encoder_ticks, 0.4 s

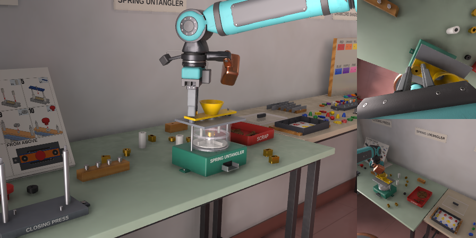R joints -22 -6 110 0 76 167, 547 201 169, 1 0 -100, 58 -82 0, 24. Camera -207 982 396, 70 -68 -23, -69 -72 2
1792,1975,3296,2046,2916,3950,24

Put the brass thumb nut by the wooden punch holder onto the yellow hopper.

1793,1975,3296,2048,2916,3642,39
